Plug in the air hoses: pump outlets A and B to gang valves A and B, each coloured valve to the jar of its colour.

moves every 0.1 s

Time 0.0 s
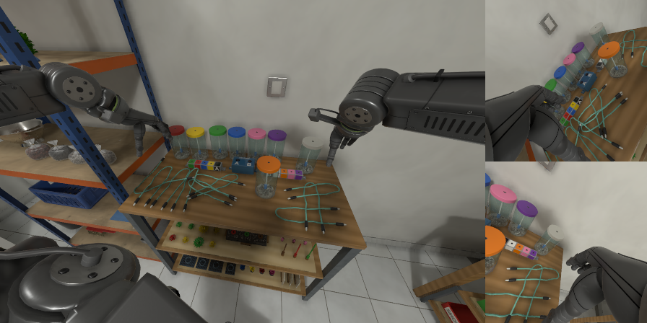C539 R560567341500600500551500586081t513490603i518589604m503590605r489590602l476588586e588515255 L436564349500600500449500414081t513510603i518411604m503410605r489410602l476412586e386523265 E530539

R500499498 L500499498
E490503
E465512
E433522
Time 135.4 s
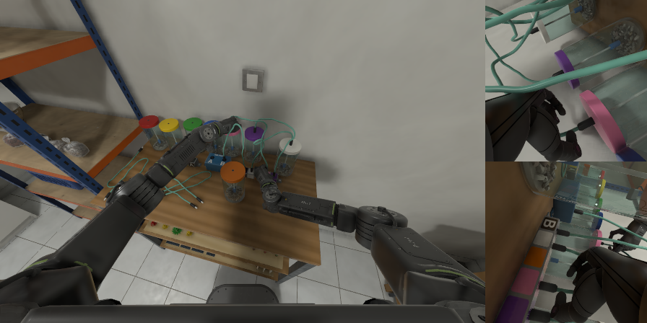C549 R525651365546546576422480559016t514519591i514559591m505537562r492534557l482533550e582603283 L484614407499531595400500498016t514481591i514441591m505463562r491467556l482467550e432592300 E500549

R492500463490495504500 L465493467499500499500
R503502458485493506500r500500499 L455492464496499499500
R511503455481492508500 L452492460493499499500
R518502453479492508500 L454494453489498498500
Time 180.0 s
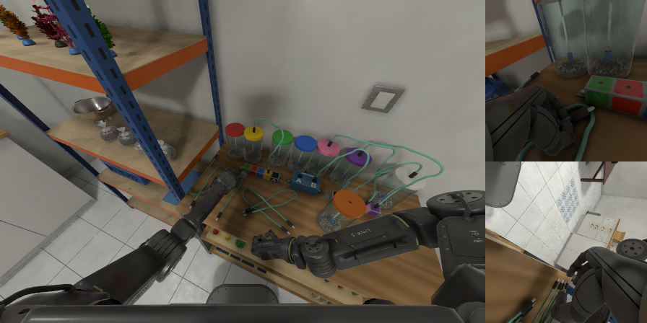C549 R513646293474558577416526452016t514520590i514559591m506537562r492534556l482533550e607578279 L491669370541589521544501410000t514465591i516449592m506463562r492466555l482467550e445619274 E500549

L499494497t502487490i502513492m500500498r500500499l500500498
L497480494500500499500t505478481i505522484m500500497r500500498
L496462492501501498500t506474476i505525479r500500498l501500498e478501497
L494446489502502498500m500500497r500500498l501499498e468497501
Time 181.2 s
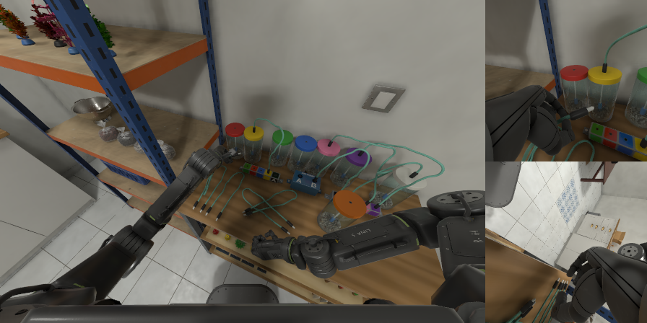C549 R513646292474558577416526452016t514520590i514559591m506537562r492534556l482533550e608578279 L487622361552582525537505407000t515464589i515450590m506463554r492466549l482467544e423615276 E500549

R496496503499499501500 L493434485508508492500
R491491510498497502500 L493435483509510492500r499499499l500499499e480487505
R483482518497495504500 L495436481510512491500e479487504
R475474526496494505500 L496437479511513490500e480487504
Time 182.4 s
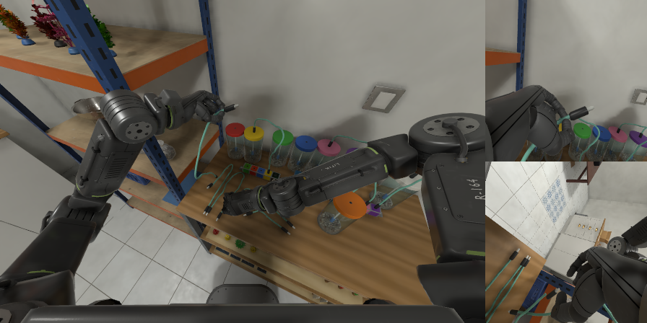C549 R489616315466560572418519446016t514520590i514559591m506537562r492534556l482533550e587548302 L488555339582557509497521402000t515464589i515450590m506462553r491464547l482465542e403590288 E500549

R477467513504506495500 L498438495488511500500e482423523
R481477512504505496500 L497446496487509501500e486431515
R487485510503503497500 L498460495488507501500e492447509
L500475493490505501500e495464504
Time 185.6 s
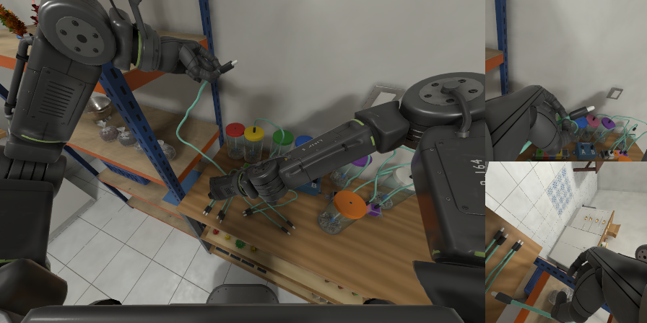C549 R482606320474559577416526452016t514520590i514559591m506537562r492534556l482533550e576536305 L488534335580558486482500402000t515464589i515450590m506462553r491464547l482465542e398561295 E500549

hold
hold
hold
hold
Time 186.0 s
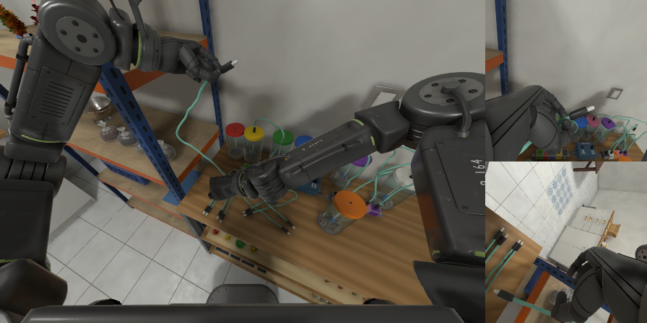C549 R482606320474559577416526452016t514520590i514559591m506537562r492534556l482533550e576536305 L488534335580558486482500402000t515464589i515450590m506462553r491464547l482465542e398561295 E500549

hold
hold
hold
hold
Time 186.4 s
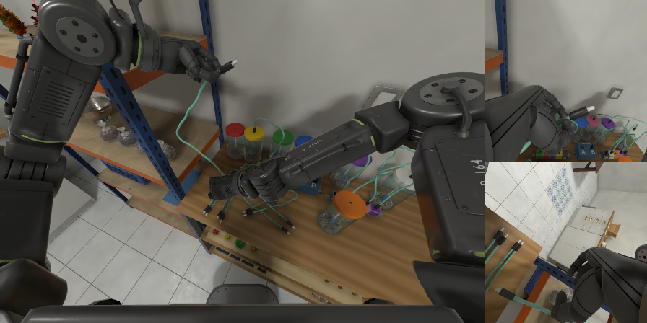C549 R482606320474559577416526452016t514520590i514559591m506537562r492534556l482533550e576536305 L488534335580558486482500402000t515464589i515450590m506462553r491464547l482465542e398561295 E500549

hold
hold
hold
hold
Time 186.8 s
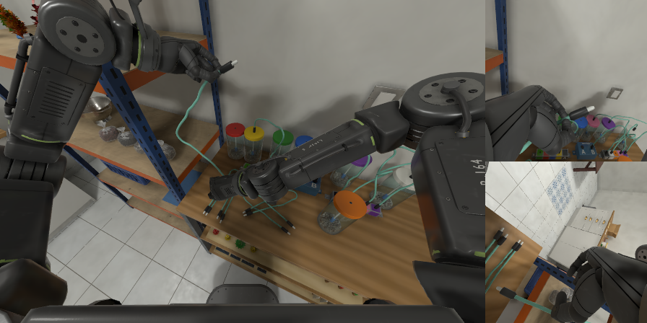C549 R482606320474559577416526452016t514520590i514559591m506537562r492534556l482533550e576536305 L488534335580558486482500402000t515464589i515450590m506462553r491464547l482465542e398561295 E500549

hold
hold
R501505502501503498500
R500511506501506496500
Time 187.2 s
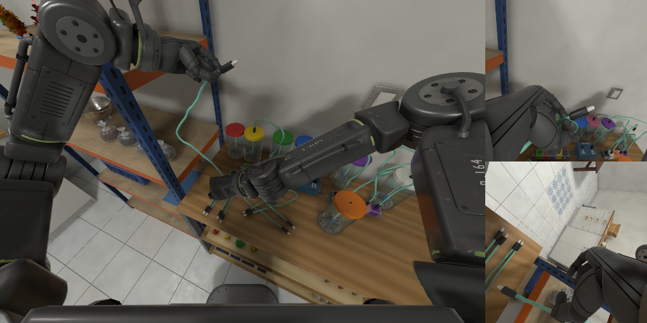C549 R482607321475558577416527453016t514520590i514559591m506537562r492534556l482533550e576537305 L488534335580558486482500402000t515464589i515450590m506462553r491464547l482465542e398561295 E500549

R499519512502510493500
R499523516502512492500
R498525518502513491500
R498523520502512492500e471508507
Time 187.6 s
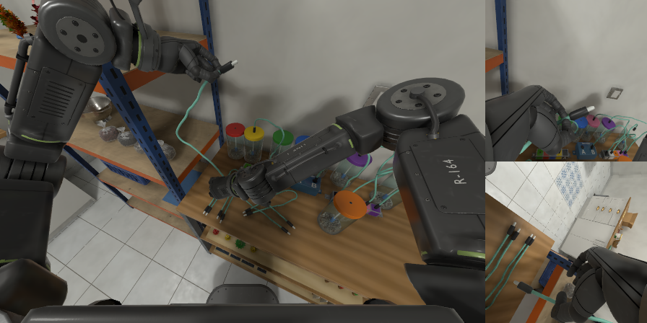C549 R482614326491559581413535465016t514520590i514559591m506537562r492534556l482533550e568540308 L488534335580558486482500402000t515464589i515450590m506462553r491464547l482465542e398561295 E500549

R498519519502509494500e477507506
R498514517502506496500e486510504
R499507511e494508502
R500504505500502499500e498507501
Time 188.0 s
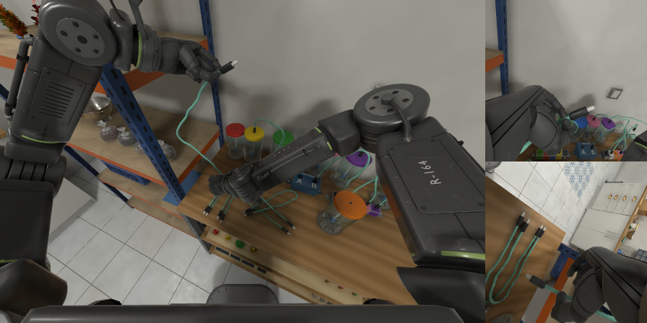C549 R482620332501557582413541473016t514520590i514559591m506537562r492534556l482533550e562543310 L488534335580558486482500402000t515464589i515450590m506462553r491464547l482465542e398561295 E500549

R501500501
hold
hold
R503509505501499504500t500502500i500498500
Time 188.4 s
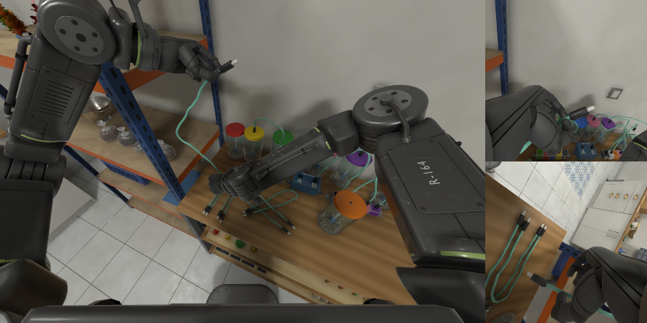C549 R482620333502558582413541473016t514520590i514559591m506537562r492534556l482533550e562543310 L488534335580558486482500402000t515464589i515450590m506462553r491464547l482465542e398561295 E500549

R504517511501498508500t501504500i501495500
R504518516501499507500t501504500
R502511516i500496500
R500505511t500502500i500496500
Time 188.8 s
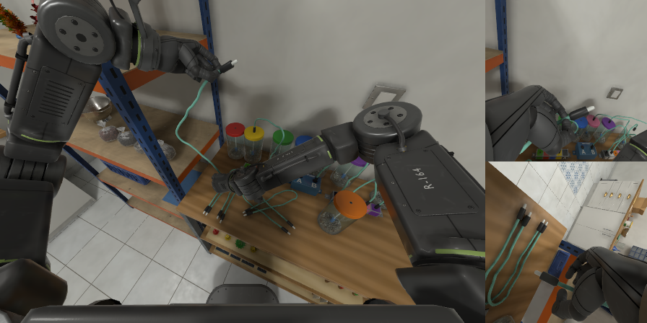C549 R482625337497557582411535473010t515523590i515555591m506537562r492534556l482533550e566551309 L488534335580558486482500402000t515464589i515450590m506462553r491464547l482465542e398561295 E500549

Rt500502500i500496500
Rt500502500i501496500
Rt500503500i501496500
Rt500503500i501496500
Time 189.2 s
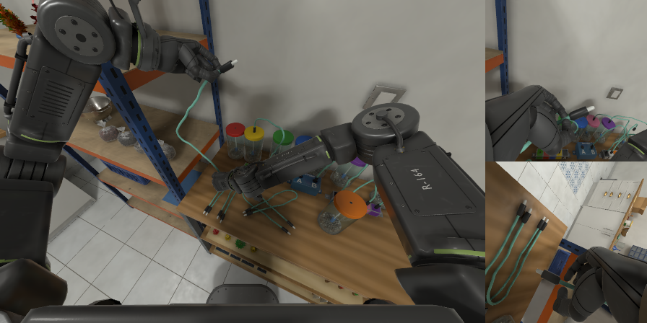C549 R482625339497557582410535473004t515526591i516550591m506537562r492534556l482533550e566551310 L488534335580558486482500402000t515464589i515450590m506462553r491464547l482465542e398561295 E500549

Rt500503500i500496500
Rt500503500i500496500
Rt500504500i500496500
Rt500504500i501496500
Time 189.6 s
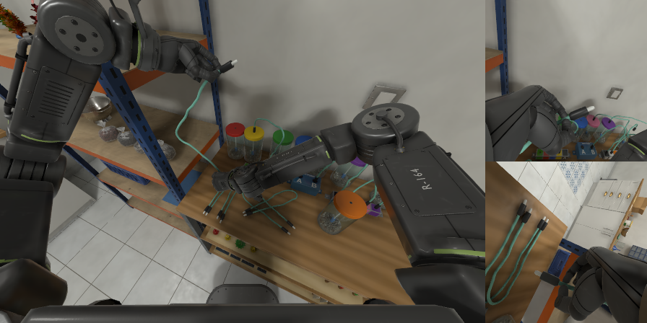C549 R482625339497557582410535473000t515529591i516545592m506537562r492534556l482533550e566551309 L488534335580558486482500402000t515464589i515450590m506462553r491464547l482465542e398561295 E500549

Rt500505499i501495499
Rt500506499i501495498
Rt501506496i501494496r500500499
Rt502516490i503485489m500500498r500500498l501500498
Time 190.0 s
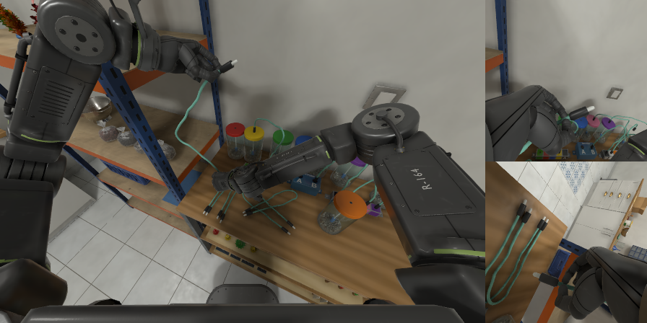C549 R482625339497557582410535473000t515530592i516545593m506537562r492534556l482533550e566551310 L488534335580558486482500402000t515464589i515450590m506462553r491464547l482465542e398561295 E500549

Rt504524482i505479481m500500497r500500497
Rt504525480i505478479l501500498
Rt504525481i506478480m500500497r500500498l500500498
Rr500500498l500500498
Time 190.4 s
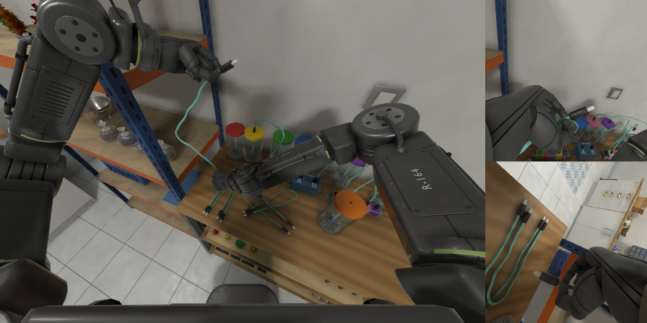C549 R482625339497557582410535473000t515531591i516544592m506537559r492534553l482533547e566551310 L488534335580558486482500402000t515464589i515450590m506462553r491464547l482465542e398561295 E500549

Rm500500497r500500498l500500498
Rr500500498l500501498
R507497497m500500497r500500498 L499501497e496499497
R517493492499501501500r500500498l500501498 L495503495e490498492
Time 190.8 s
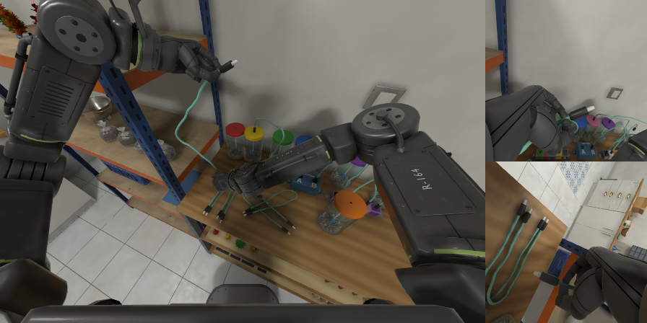C549 R482625339497557582410535473000t515531591i516544592m506537556r492533550l482534545e566551309 L487534335580558486482500402000t515464589i515450590m506462553r491464547l482465542e397561295 E500549

R530484489497504501500m500500498r500501498 L492510487501501501500e483498485
R540471488495506502500m500501498 L491519474501504502500e477503478
R541464490495507502500l500501499 L492526467503509505500
R535465494495506502500r500501499 L495526468505514507500
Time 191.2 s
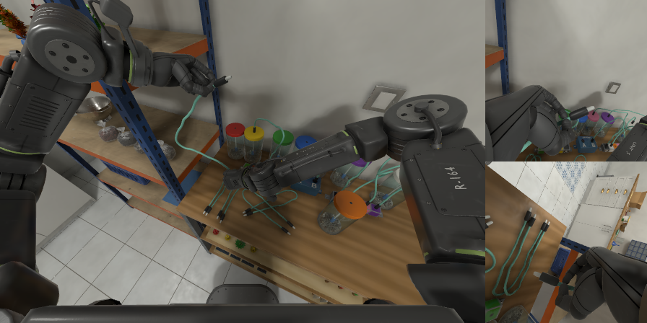C549 R494618336500560580408532476000t515531591i516544592m506538553r492534548l482535543e578544305 L484540328579560483478501402000t515464589i515450590m506462553r491464547l482465542e390561288 E500549

R527470498496505501500 L498523474507518509500
R521475502497505501500 L500521480507520510500
R517478503497504500500r499501499 L501520483508521510500
R516479504498504500500e508476489 L501519484509521509500
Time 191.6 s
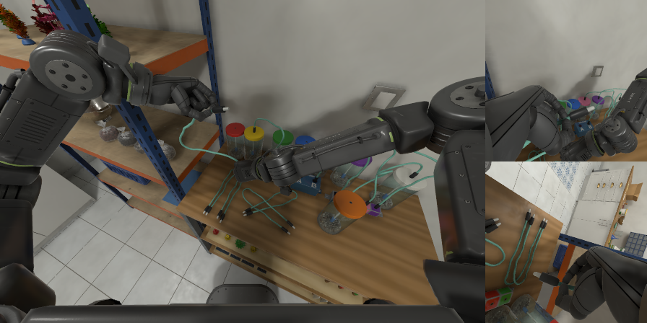C549 R502609336504563577407530480000t515531591i516544592m506538553r492535547l482535543e585535301 L483548321567569473457506410000t515464589i515450590m506462553r491464547l482465542e388564286 E500549

R516479503498503501500 L502519484509521508500
R515479504498503501500 L502520484509521508500
R515480505498503501500 L502521485509521508500e501501501
R515480506498503501500 L502521487510521507500e501499501
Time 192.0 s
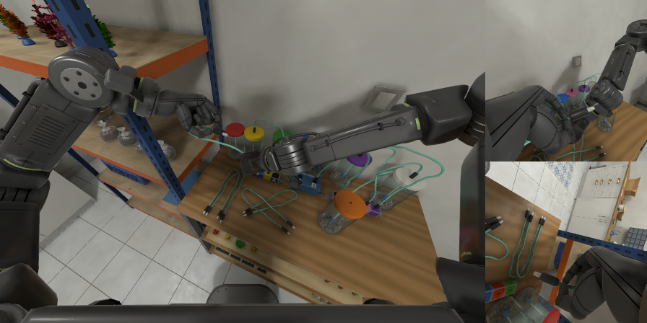C549 R507602338506565575406529483000t515531591i516544592m506538553r491536547l482535543e589527296 L483555315552578466436510424000t515464589i515450590m506462553r491464547l482465542e389567286 E500549

R515481507498504501500 L502521488510521507500e502501502
R515481508e509488488 L502522489510521506500e502500502
R514482509499503501500e511494489 L502523490510521506500e502500502
R514482509499503501500e513499490 L502523490511521505500e503503503
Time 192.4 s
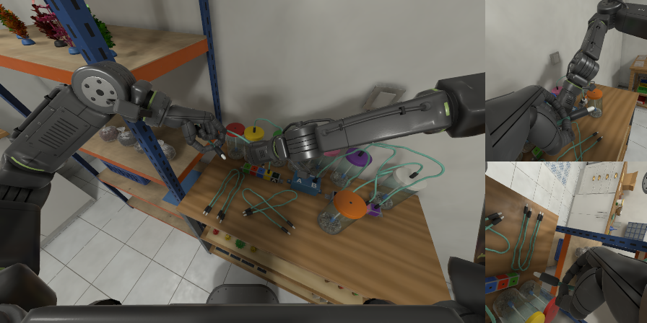C549 R512595340508567574405527486000t515531591i516544592m506538553r491536547l482535543e592523292 L483563312537586465418513444000t515464589i515450590m506462553r491464547l482465542e389567286 E500549

R514482510499503501500e512500491 L503524491511521504500e504504503
R514482511499503501500e512502492 L503525492511521504500e503502504
R515483512499503501500e512504492 L503526494511521503500e505503504
R514483513499503501500e512506493 L503526495512521502500e505506504
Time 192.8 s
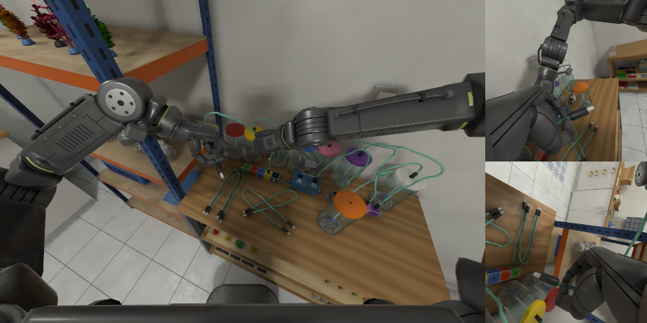C549 R516590344510568573404526488000t515531591i516544592m506538553r491536547l482535543e596523288 L483571310526591468407515465000t515464589i515450590m506462553r491464547l482465542e390568287 E500549

R515483514499503501500e510505494 L503527496513521501500e504504503
R515484515500503501500 L502528497513521501500e504504503
R515484516500503501500 L502529499514520500500
R515484518500503502500 L502531501514519499500
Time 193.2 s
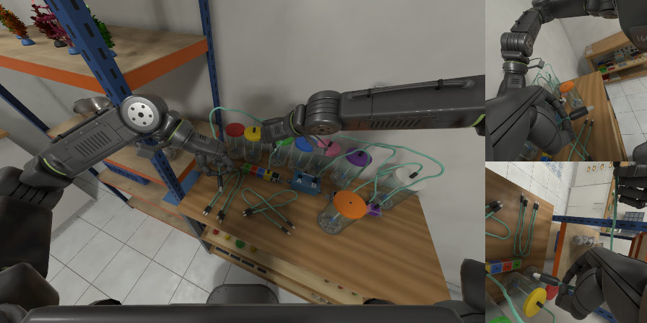C549 R522584350511569572403525492000t515531591i516544592m506538553r491536547l482535543e600524286 L484582309517596478402517495000t515464589i515450590m506462553r491464547l482465542e391570288 E500549

R515484520500504502500 L503532504515518498500
R516485522501504502500 L503534506516518498500
R516486523501503502500 L504535510517517497500
R517487525502503502500 L504537513518515495500
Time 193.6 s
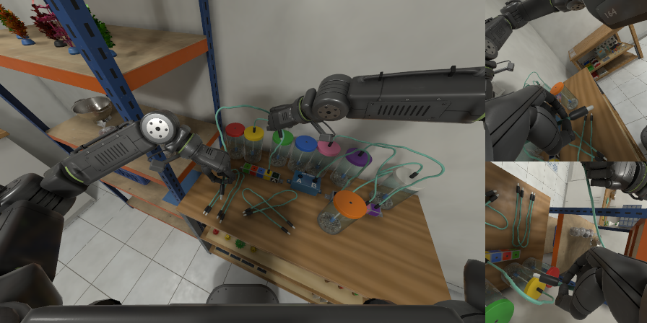C549 R528579357513569571403522496000t515531591i516544592m506538553r491536547l482535543e601524284 L485594312517598492404518519000t515464589i515450590m506462553r491464547l482465542e394576288 E500549

R517487526502503502500 L504538516519513494500
R517489528503503503500e499505504 L504539520520511493500
R516490529503503503500 L505539524521508493500
R516492530504502503500 L506539528522504492500
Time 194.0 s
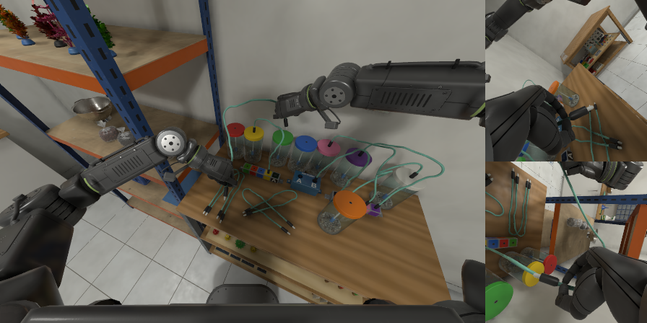C549 R533576366513568572402520499000t515531591i516544592m506538553r491536547l482535543e601526285 L487606318524597509409520535000t515464589i515450590m506462553r491464547l482465542e395583286 E500549

R515495529504502503500 L507537530523500492500
R515497528505502504500 L507534532523497492500
R513499527505502504500 L507531534523494493500
R512500526505501504500 L507529535523492494500
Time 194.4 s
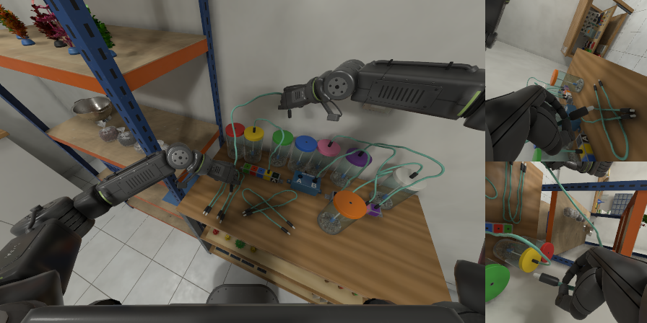C549 R539574378512565575401515502000t515531591i516544592m506538553r491536547l482535543e601530287 L490620332534587536410518541000t515464589i515450590m506462553r491464547l482465542e397591282 E500549

R510502524505501504500 L508526536523489495500
R509504522505501504500 L509524536522488495500
R509506520506501504500e496516509 L510521537521487496500
R508508519506500503500e496516508 L511519537520486497500
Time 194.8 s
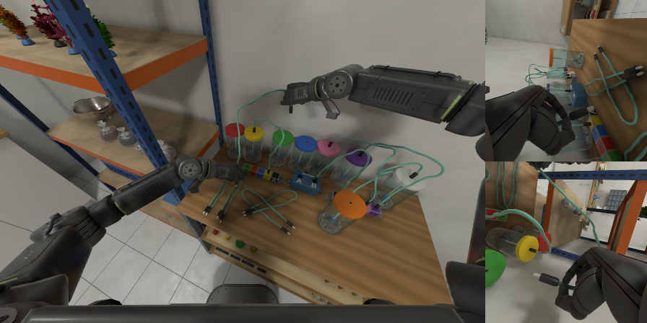C549 R542576386510561579401511504000t515531591i516544592m506538553r491536547l482535543e600536290 L493628345532573560407514533000t515464589i515450590m506462553r491464547l482465542e401598280 E500549

R507509518506500504500e496517508 L511517537520484498500
R506510516506500504500e497519507 L512515538519483499500
R505512515506500504500 L513514539519483500500
R504515513507500504500 L513512539518482501500
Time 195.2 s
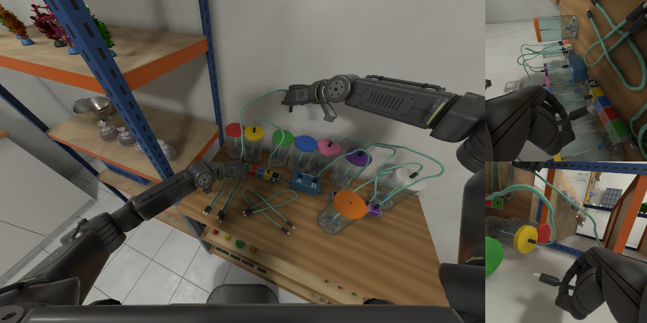C549 R544578392507556582400506504000t515531591i516544592m506538553r491536547l482535543e600541292 L496634358522559578403510520000t515464589i515450590m506462553r491464547l482465542e411606279 E500549

R503521513507499505500 L514511542515484502500
R503529512509499506500 L515510547511487502500
R503537510509499506500 L515509548507492501500
R502543507508499506500 L513507542
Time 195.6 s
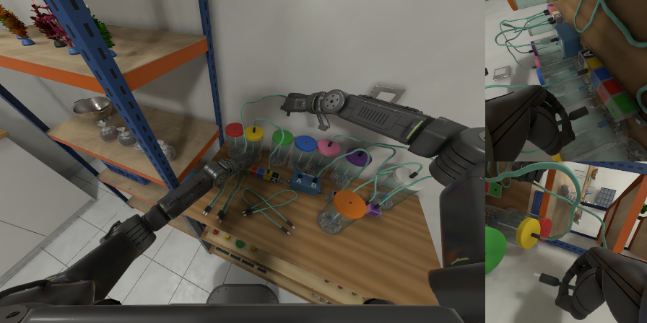C549 R545588398502548588400499503000t515531591i516544592m506538553r491536547l482535543e599555293 L501638375506545589400505504000t515464589i515450590m506462553r491464547l482465542e427611282 E500549

R501543504506499504500 L509505532502498500500
R501537500504500503500 L504502520
R500526498 L501501510
R499513497502500501500
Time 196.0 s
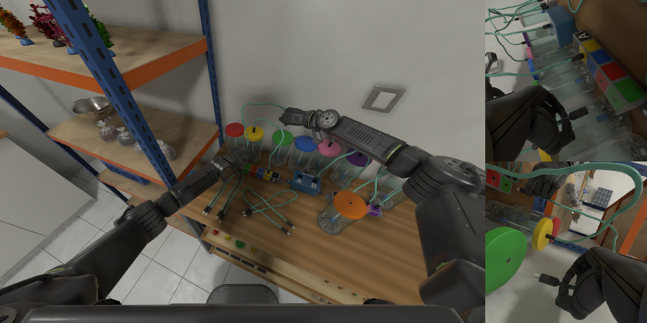C549 R546600399500544590400495502000t515531591i516544592m506538553r491536547l482535543e597570292 L504640384505544590400505503000t515464589i515450590m506462553r491464547l482465542e432606289 E500549

hold
hold
hold
hold
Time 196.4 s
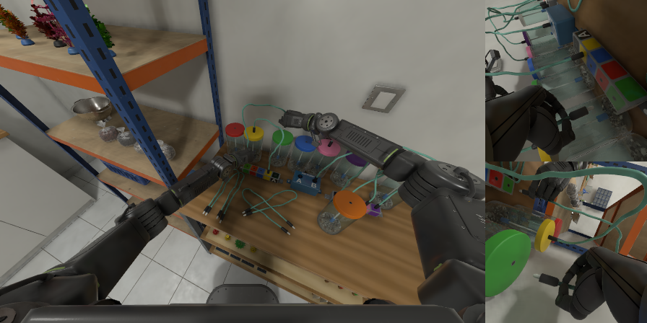C549 R546603399500543590400494502000t515531591i516544592m506538553r491536547l482535543e597572292 L504640385505543590400505503000t515464589i515450590m506462553r491464547l482465542e433605290 E500549

hold
L499498498
R497498498 L498498498
L497498498
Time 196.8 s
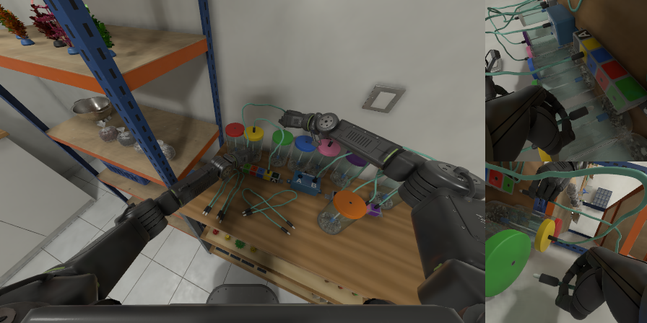C549 R546603399500543590400494502000t515531591i516544592m506538553r491536547l482535543e597572292 L504640385505543590400505503000t515464589i515450590m506462553r491464547l482465542e433605290 E500549

R497498498
hold
hold
hold
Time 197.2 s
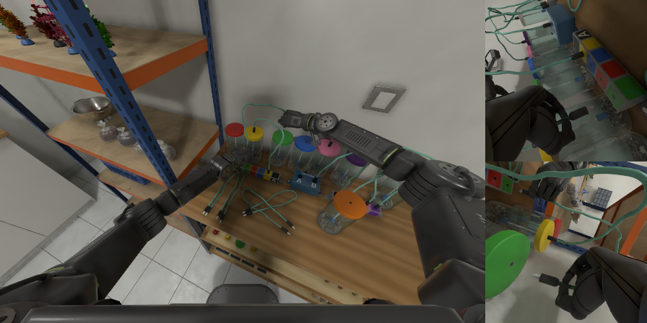C549 R545603399500543590400494502000t515531591i516544592m506538553r491536547l482535543e597571292 L503640385505543590400505503000t515464589i515450590m506462553r491464547l482465542e432605290 E500549

R499501498497500500500e497495504 L500502497499500501500
R500504498494500500500 L501506497498500502500
R500509498491500501500 L501513497496500503500
R501514498490500502500 L501517498496500504500
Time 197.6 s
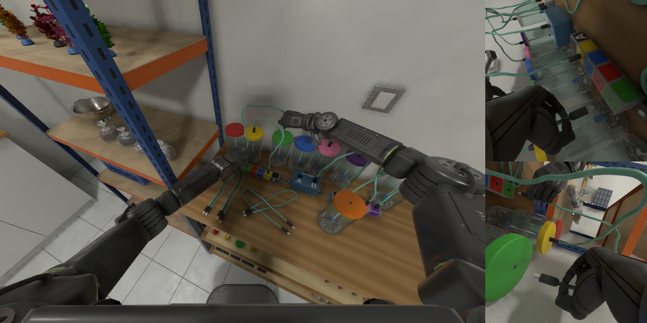C549 R545604399500547589400494502000t515531591i516544592m506538553r491536547l482535543e597570293 L503641384504545589400504502000t515464589i515450590m506462553r491464547l482465542e433605290 E500549

R500516498491500501500 L501517498
R500515498 L500513498498500502500
R499510498497500500500
L499502498
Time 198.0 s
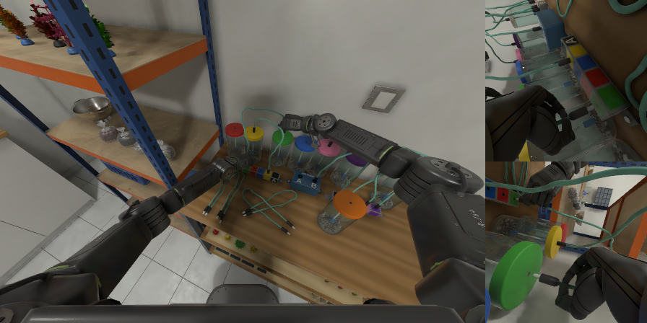C549 R546610398499554584400493503000t515531591i516544592m506538553r491536547l482535543e595571294 L504647384502548588400500502000t515464589i515450590m506462553r491464547l482465542e435604291 E500549

hold
hold
hold
hold
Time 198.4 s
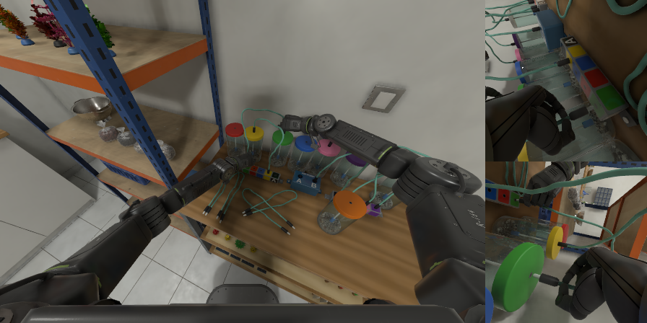C549 R546610398499555583400493503000t515531591i516544592m506538553r491536547l482535543e595571294 L504648384502548587400500502000t515464589i515450590m506462553r491464547l482465542e435604291 E500549

hold
R499500499 L500500498
R500501499 L500501498
R500503499 L499503498
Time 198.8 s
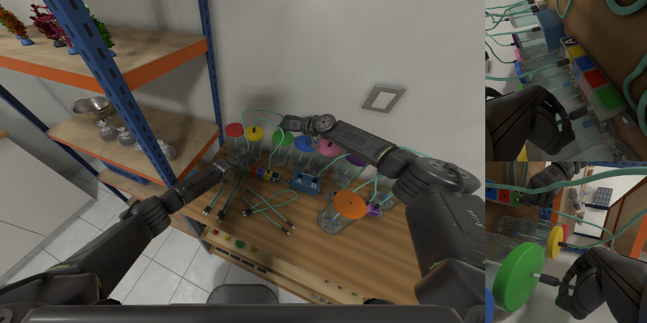C549 R546611398499555583400493503000t515531591i516544592m506538553r491536547l482535543e594572294 L504648384502548587400500502000t515464589i515450590m506462553r491464547l482465542e435604291 E500549

R499504499 L499504498
R499505499 L499505498
R499505499 L499506498
hold
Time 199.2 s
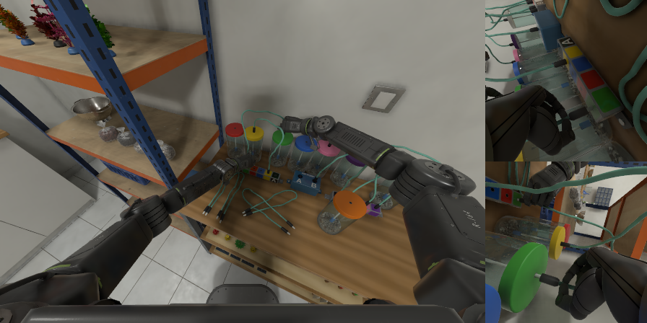C549 R546612399499555583400493503000t515531591i516544592m506538553r491536547l482535543e594573294 L504650384502548587400500502000t515464589i515450590m506462553r491464547l482465542e436604292 E500549

R499502498
hold
hold
R499501500
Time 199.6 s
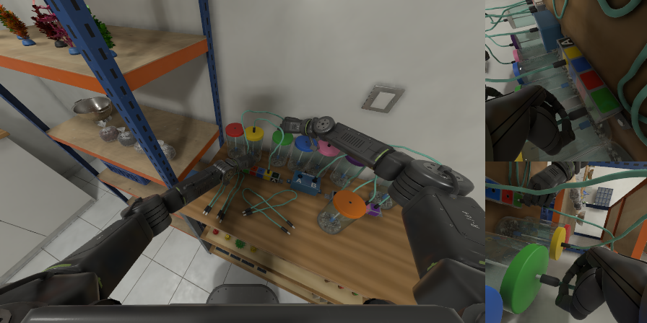C549 R546613399499555584400493503000t515531591i516545592m506538553r491536547l482535543e594574295 L504650385502548588400501502000t515464589i515450590m506462553r491464547l482465542e436604293 E500549

hold
hold
hold
hold
R499501500
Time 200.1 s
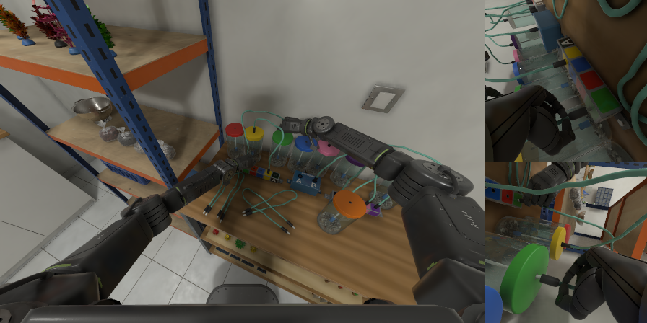C549 R546613399499555584400493503000t515531591i516545592m506538553r491536547l482535543e593574295 L504650385502548588400501502000t515464589i515450590m506462553r491464547l482465542e436603293 E500549

R499503501 L500504499
R500512502 L500513500
R500521503 L499521501
R501521502 L498520501
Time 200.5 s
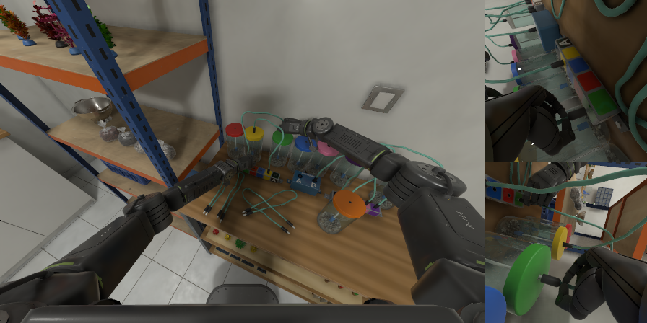C549 R546615400499554584400493503000t515531591i516545592m506538553r491536547l482535543e592576296 L505652386503548588400501503000t515464589i515450590m506462553r491464547l482465542e438602295 E500549

R500516501 L497516500i506525481
R500504502 L498508499
R499496501e506491500 L499500499
R499495501e506490500 L499498499e497515488
